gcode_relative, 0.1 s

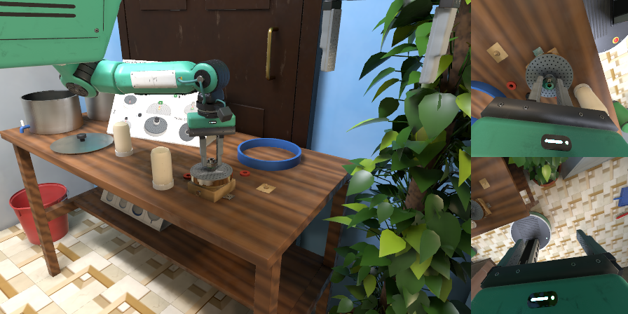R 357 -322 1118, 1 -1 -100, 0 -100 1, 110. L 440 81 839, -1 0 -100, -86 52 1, 27. Camera -37 -487 1167, 65 65 -39, 71 -70 1

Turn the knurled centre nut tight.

T2 G91 G1 X0.0 Y0.1 Z-1.0 A0.0 B0.0 C-1.9 S0.0
